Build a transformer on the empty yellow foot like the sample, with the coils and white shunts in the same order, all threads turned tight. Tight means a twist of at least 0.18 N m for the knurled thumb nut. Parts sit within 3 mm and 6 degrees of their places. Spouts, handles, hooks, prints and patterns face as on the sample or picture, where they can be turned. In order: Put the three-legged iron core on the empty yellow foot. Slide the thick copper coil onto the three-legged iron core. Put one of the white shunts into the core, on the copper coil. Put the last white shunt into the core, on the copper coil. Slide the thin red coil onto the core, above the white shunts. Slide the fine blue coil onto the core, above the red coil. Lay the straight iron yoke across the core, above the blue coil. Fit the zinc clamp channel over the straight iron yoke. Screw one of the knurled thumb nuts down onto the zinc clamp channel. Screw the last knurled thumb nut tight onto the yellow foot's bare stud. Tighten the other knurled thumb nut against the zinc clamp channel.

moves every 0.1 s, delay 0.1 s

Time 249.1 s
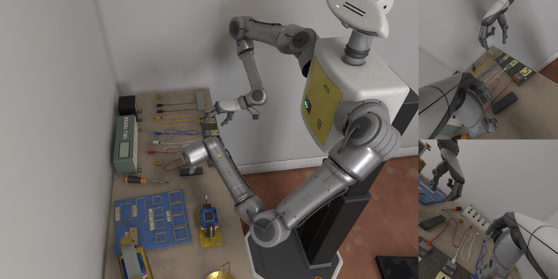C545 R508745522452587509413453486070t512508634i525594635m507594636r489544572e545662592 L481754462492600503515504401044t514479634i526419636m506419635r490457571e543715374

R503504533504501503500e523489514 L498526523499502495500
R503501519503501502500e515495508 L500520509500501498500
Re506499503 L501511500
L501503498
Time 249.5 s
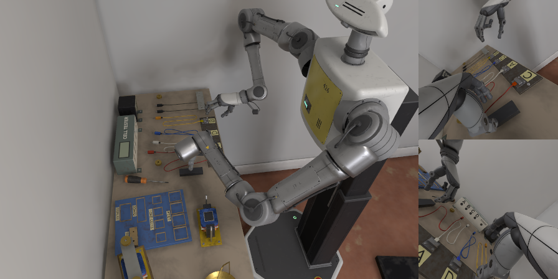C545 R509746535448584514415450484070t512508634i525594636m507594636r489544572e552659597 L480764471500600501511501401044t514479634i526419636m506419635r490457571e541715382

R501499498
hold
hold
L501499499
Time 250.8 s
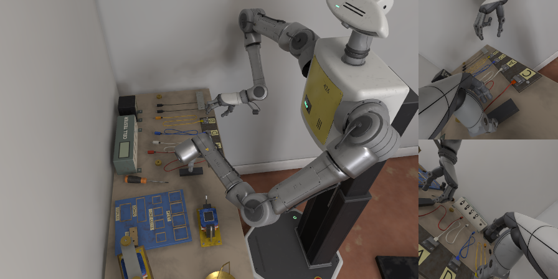C545 R509746535448584515415450484070t512508634i525594636m507594636r489544572e552660596 L480764471500600502511502401044t514479634i526419636m506419635r490457571e541715382

L501509499
L501516499
L501520499
L501519500
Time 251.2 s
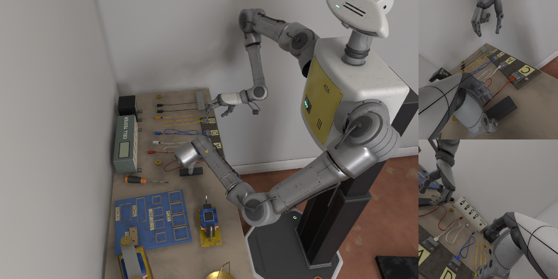C545 R509746535448584515415450484070t512508634i525594636m507594636r489544572e552660596 L480771471500600502511502401044t514479634i526419636m506419635r490457571e543716384

L501515499
L501508499
hold
hold
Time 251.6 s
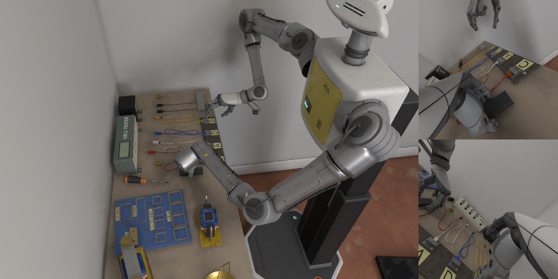C545 R509746535448584515415450484070t512508634i525594636m507594636r489544572e552660596 L480775471500600502511502401044t514479634i526419636m506419635r490457571e543717385

Li500501500m500501500
Lt501496501i500505500m500504500
Lm500505500
Lt501496500i500505500m500505500
Lt501495500i500506500m500505500
Lt501495500m500505500
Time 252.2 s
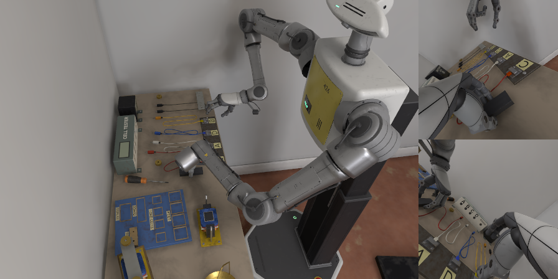C545 R509746535448584515415450484070t512508634i525594636m507594636r489544572e552660596 L480775471500600502511502401034t514475634i526425636m506424635r490457571e543717385

Li500506500m500505500
Lt500501500i500501500m500505500
Lt500496499i500503499m500501499
Lt501486497i499506498m500504498r500500498
Lt502478494i498510497m500508496r500500497
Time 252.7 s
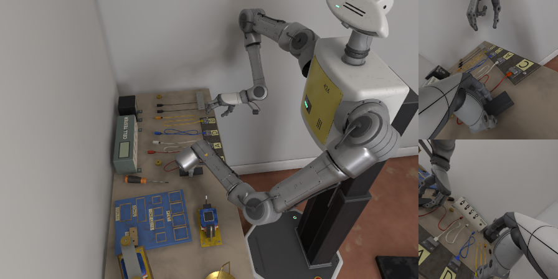C545 R509746535448584515415450484070t512508634i525594636m507594636r489544572e552660596 L480775471500600502511502401028t515473634i526429636m506428635r490457571e543717385

Lt502476493i498512497m500510496r500500497
Lt502477493i498513496m500511496r500500497
Lt502477493r500500497
Lt502477493r500500497
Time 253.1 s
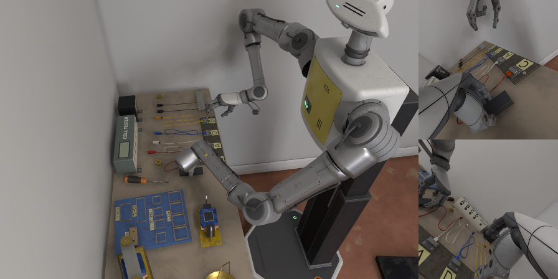C545 R509746535448584515415450484070t512508634i525594635m507594636r489544572e552660596 L480775471500600502511502401025t515470634i525429635m507429635r490457567e543717385

Lt502477493r500500497
Lt502477493r500499497
Lt502477493r500499497
Lt502477493r500499497
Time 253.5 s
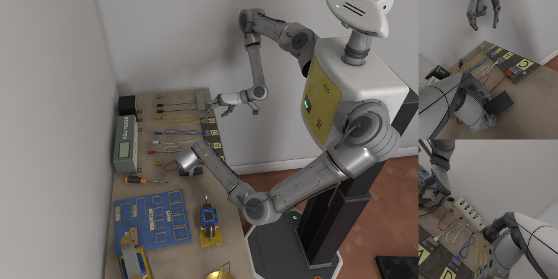C545 R509746535448584515415450484070t512508634i525594636m507594636r489544572e552660596 L480775471500600502511502401025t515471634i525429635m507429635r490456563e543717385

Lt502477493
L502498501t502477493r500499499
Lt502477493r499498499
Lt502477493i499512497
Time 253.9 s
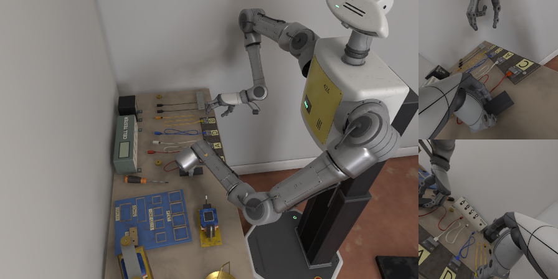C545 R509746535448584515415450484070t512508634i525594636m507594636r489544572e552660596 L480775471500600502512502401025t515471634i525429635m507429635r489455561e543717385

Lt502477493
Lt502477493
L501495499t502477492
L501488499t502477492
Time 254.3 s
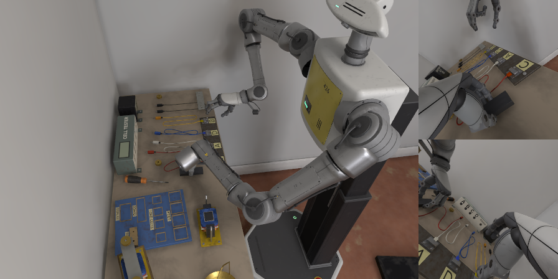C545 R509746535448584515415450484070t512508634i525594636m507594636r489544572e552660596 L480775471500600502511502401025t515471634i526429636m507429635r489453560e543717385

L501476499t502477493
L501460499t502477493
L501448499t502477493
L501443499t502477493
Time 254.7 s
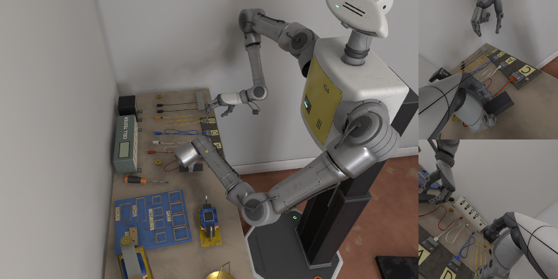C545 R509746535448584515415450484070t512508634i525594635m507594636r489544572e552660596 L480763471499600502511502401025t515471634i526429636m507429635r489453560e541714381

L502444495500498500500t502477493
L505449488500492499500t502477493
L507458480500486499500t502477493i498512496
L509471474500483500500t502477493
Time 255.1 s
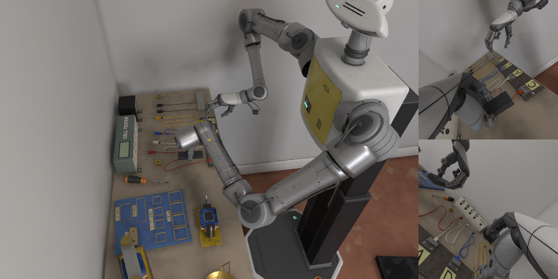C545 R509746535448584515415450484070t512508634i525594636m507594636r489544572e552660596 L481742468500600502519502402025t515471634i526429636m507429635r489453560e539711375

L510482471500482500500t502477493
L510489471500481499500t502477493
L509493471500481499500t502477493
L509495472499481500500t502477493
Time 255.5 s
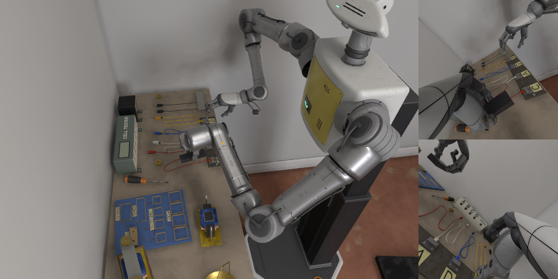C545 R509746535448584515415450484070t512508634i525594636m507594636r489544572e552660596 L484735456499600502545502410025t515471634i526429636m507429635r489453560e546716367

L509496472499481500500t502477493
L509496471500481500500t502477493
L510497471500481500500t502477493
L510497471499481500500t502477493e521513496
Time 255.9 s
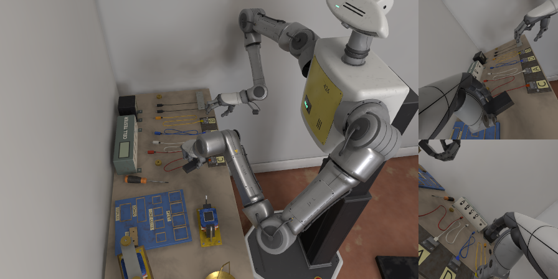C545 R509746535448584515415450484070t512508634i525594636m507594636r489544572e552660596 L487734444499600502568502426025t515471634i526429636m507429635r489453560e555721362

L510498471499481500500t502477493e521512498
L509499472500481500500t502477493e520511497
L509500472499481500500t502477493e519510496
L509501471499481500500t502477493e518509497
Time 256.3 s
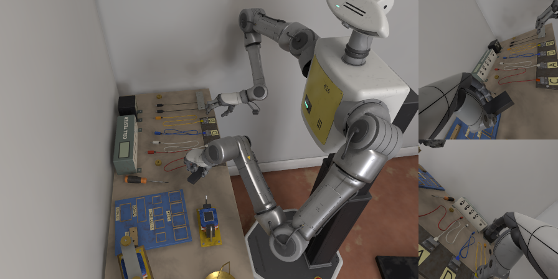C545 R509746535448584515415450484070t512508634i525594636m507594636r489544572e552660596 L491734433498600501585502448025t515471634i526429636m507429635r489453560e565726360

L509501471499481500500t502477493e518509498
L510503472500481500500t502477493e518509499
L510503472500480499500t502477493e518508500
L509503472499481500500t502477493
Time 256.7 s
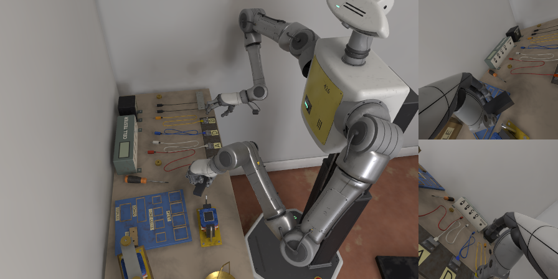C545 R509746535448584515415450484070t512508634i525594636m507594636r489544572e552659596 L494735421498600501596502474025t515471634i526429636m507429635r489453560e574730359

L509504472499481500500t502477493
L510505472499481500500t502477493
L509507474500483500500t502477493
L507512479500486500500t502477493
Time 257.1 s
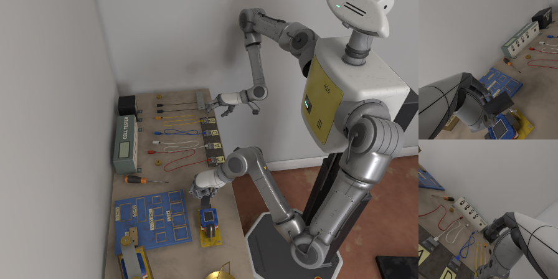C545 R509746535448584515415450484070t512508634i525594636m507594636r489544572e552659596 L498737409498600500600502502025t515471634i526429636m507429635r489453560e582733359

L505517485499490500500t502477493
L503521493t502477493
L502523498t502477493
L502524500t502477493
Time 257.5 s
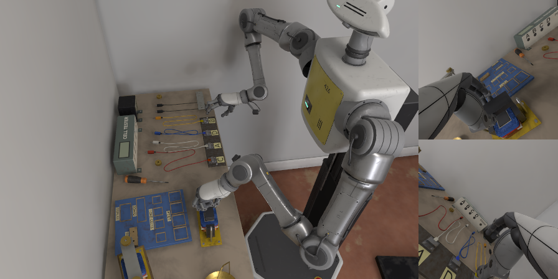C545 R509746535448584515415450484070t512508634i525594636m507594636r489544572e552659596 L499745404498600500599502513025t515471634i526429636m507429635r489453560e589735360

L501520500500500500500t502477493
L501513499t502477493
L501505499t502477493e501500497
L501501499t502477493e499499497
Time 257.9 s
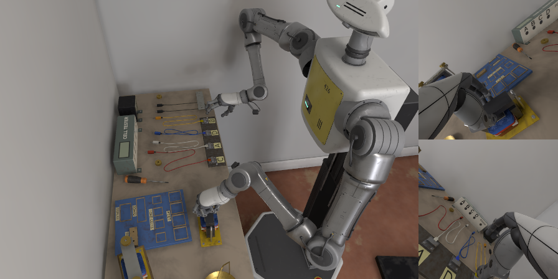C545 R509746535448584515415450484070t512508634i525594636m507594636r489544572e552659596 L499753404498600499599502513025t515471634i526429636m507429635r489453560e592736359

L501500499t502477493e499499499
Lt502477493e499500500
L502499499t502477493
L502499499t502477493
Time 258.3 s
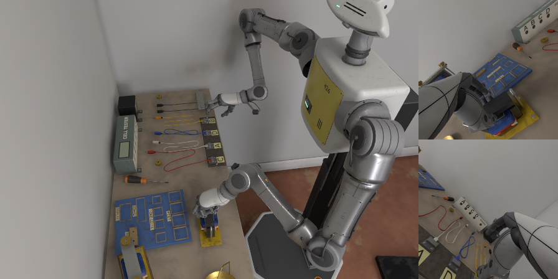C545 R509746535448584515415450484070t512508634i525594636m507594636r489544572e552660596 L499754404498600499599502513025t515471634i526429636m507429635r489453560e592736359

Lt502477493
Lt502477493
Lt502477493
Lt502477493
Lt502477493
Lt502477493
Lt502477493
L501499499501499500500t503477493
L501500498501498500500t503477493
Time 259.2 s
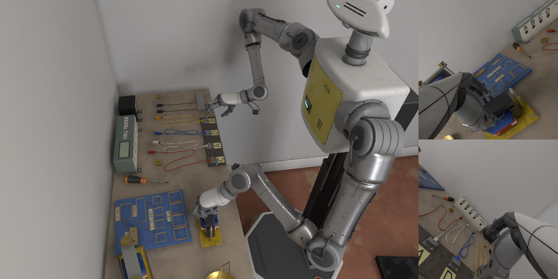C545 R509746535448584515415450484070t512508634i525594635m507594636r489544572e552660596 L499754404498600500599502514025t515471634i526429636m507429635r489453560e592736359

L501500498501498499500t503477493
L501500498t503477493
L501500499t503477493
L502500499t503477493
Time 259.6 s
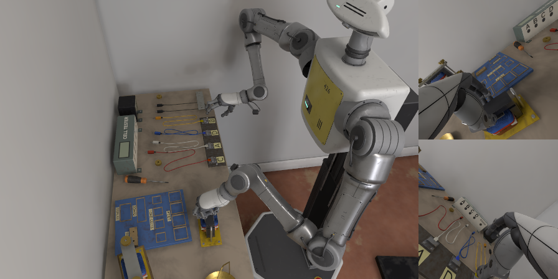C545 R509746535448584515415450484070t512508634i525594636m507594636r489544572e552660596 L499755403499600501599500515025t515471634i526429636m507429635r489453560e592736360

L502500499t503477493
Lt503477493
Lt503477493
L501499500t503477493
Lt503477493
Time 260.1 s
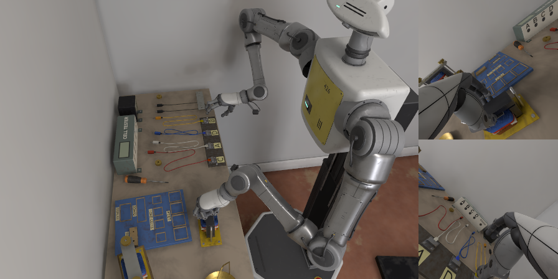C545 R509746535448584515415450484070t512508634i525594636m507594636r489544572e552660596 L499755403499600500599500515025t515471634i526429636m507429635r489453560e593736360

L501499499t503477493
L501499499t503477493
Lt503477493
L502499499t503477493
L502500499t503477493
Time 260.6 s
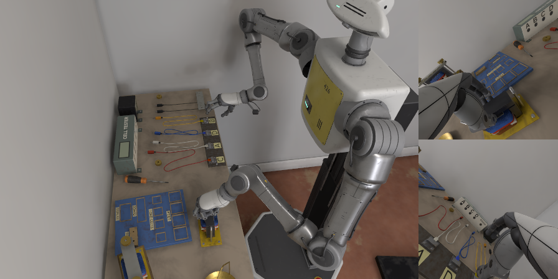C545 R509746535448584515415450484070t512508634i525594636m507594636r489544572e552660596 L499756403499600501599500515025t515471634i526429636m507429635r489453560e593736360

Lt503477493
Lt503477493
Lt503477493
Lt503477493
Lt503477493
Lt503477493
Lt503477493
L501500499t502486497i499507498m499506498
Lt500498500i500501500m500501500
